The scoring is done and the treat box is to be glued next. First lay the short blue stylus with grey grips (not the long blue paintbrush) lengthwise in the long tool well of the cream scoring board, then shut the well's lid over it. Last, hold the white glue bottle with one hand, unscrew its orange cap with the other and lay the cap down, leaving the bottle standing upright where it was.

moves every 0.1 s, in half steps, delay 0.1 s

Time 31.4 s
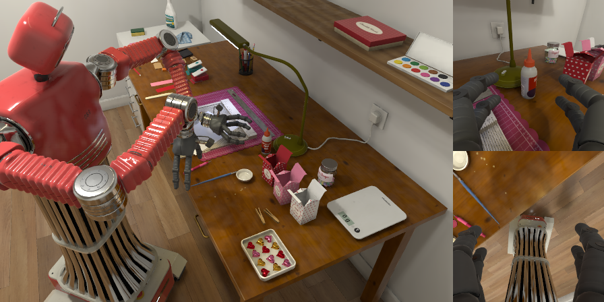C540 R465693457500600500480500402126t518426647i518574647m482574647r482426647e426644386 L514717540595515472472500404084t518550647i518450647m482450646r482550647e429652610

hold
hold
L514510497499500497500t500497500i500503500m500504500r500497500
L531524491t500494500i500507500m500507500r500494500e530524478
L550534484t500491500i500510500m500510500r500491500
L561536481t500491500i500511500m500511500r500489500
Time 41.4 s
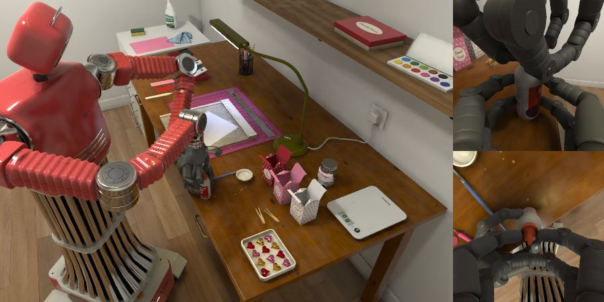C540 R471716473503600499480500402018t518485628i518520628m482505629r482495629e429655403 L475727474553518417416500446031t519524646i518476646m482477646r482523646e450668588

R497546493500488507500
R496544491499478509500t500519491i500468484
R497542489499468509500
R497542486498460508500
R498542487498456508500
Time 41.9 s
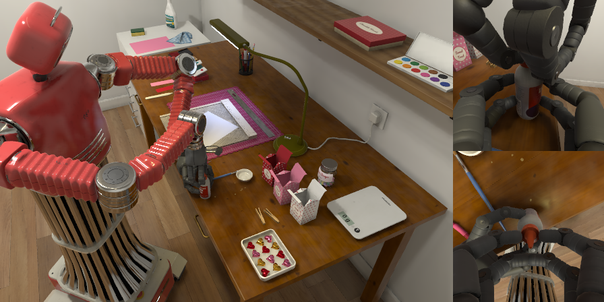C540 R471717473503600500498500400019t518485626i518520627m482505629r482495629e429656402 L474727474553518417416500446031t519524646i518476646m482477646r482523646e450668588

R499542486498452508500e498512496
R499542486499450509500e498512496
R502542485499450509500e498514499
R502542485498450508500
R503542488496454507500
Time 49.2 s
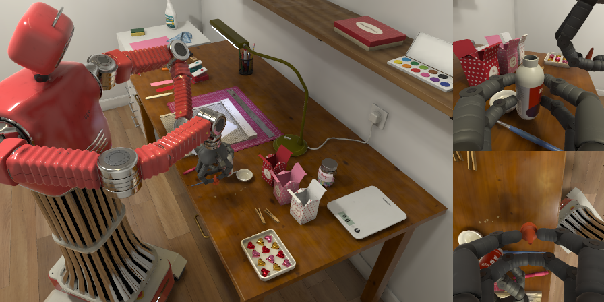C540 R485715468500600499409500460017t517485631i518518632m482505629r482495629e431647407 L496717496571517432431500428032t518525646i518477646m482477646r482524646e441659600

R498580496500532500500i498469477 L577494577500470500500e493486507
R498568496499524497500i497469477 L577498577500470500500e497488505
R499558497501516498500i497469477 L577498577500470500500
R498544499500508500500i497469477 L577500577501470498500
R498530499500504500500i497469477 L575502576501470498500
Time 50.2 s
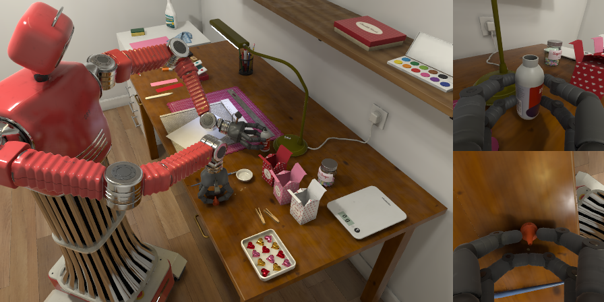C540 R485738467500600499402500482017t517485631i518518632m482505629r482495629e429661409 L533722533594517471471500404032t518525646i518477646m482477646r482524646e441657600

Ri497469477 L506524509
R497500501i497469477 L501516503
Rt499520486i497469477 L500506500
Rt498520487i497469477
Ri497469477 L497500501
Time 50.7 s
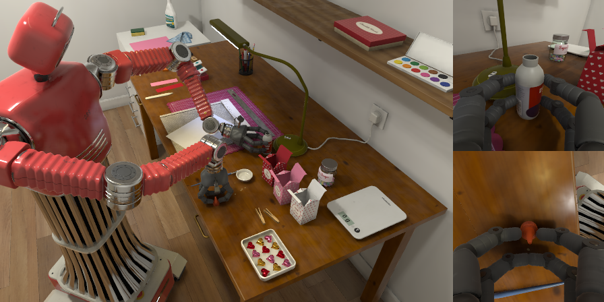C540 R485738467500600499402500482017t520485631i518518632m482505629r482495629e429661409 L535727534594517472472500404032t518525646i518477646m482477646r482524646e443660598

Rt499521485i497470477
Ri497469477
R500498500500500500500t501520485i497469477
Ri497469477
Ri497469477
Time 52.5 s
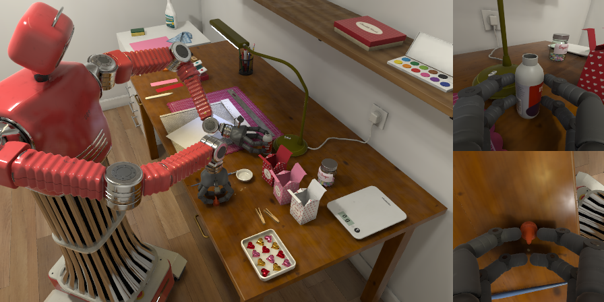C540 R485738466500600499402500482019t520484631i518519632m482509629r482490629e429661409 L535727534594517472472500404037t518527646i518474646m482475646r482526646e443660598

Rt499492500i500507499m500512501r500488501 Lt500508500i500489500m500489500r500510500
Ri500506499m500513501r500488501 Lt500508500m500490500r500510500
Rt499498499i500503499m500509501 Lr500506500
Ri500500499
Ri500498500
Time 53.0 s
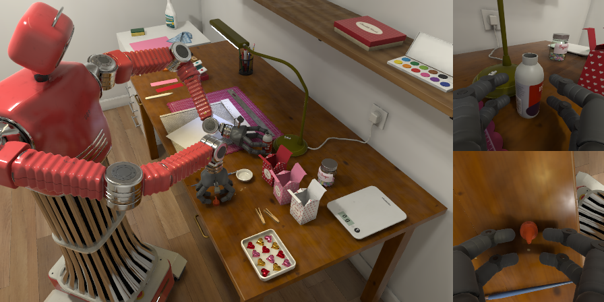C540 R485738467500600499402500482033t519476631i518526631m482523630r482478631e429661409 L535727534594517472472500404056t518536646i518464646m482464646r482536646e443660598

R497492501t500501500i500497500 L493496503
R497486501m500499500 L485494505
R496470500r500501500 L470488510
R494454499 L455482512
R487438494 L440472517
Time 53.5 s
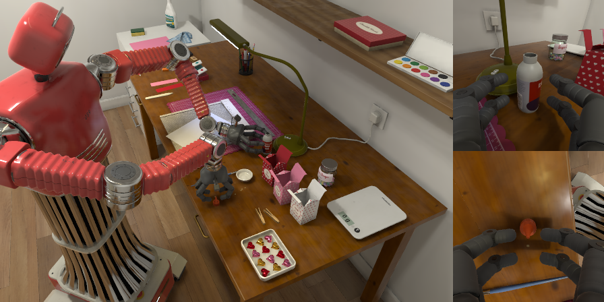C540 R484734467500600499402500482029t518478630i518523631m482522630r482477631e430660408 L531726536594517472472500404057t518537646i518464646m482464646r482536646e441659600

R476430490 L432462519
R466426486 L428452522
R461432483e493460454 L434446520
R465446484 L448454515
R475462487 L463466510
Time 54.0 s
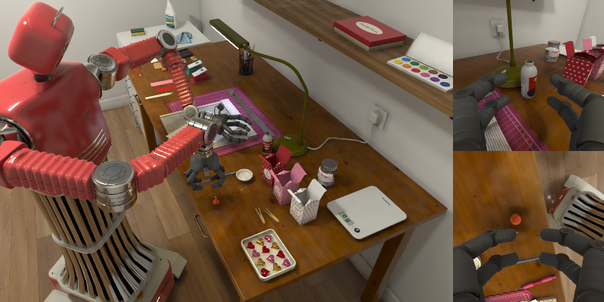C540 R477716463501600499402501482029t518478630i518522631m482522630r482478631e429651398 L514715541595517472472500404057t518537646i518464646m482464646r482537646e428652610

R485480493 L480480506
R492490498 L492490502
R497496501
hold
hold
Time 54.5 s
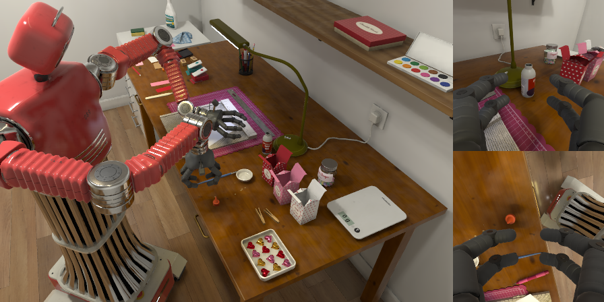C540 R475713462500600499402500482029t518478630i518522631m482522630r482478631e428648395 L510712542594517472472500404057t518537646i518464646m482464646r482537646e423649613

hold
hold
hold
hold
hold
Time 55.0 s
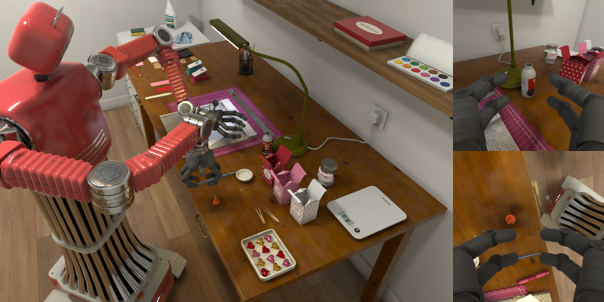C540 R475713462500600499402500482029t518478630i518522631m482522630r482478631e428648395 L510712542594517472472500404057t518537646i518464646m482464646r482537646e423649613

hold
hold
hold
hold
hold
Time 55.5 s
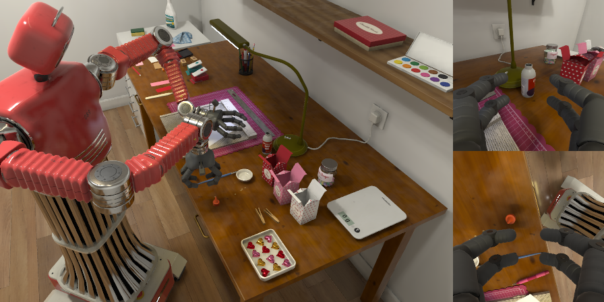C540 R475713462500600499402500482029t518478630i518522631m482522630r482478631e428648395 L510712542594517472472500404057t518537646i518464646m482464646r482537646e423649613

done
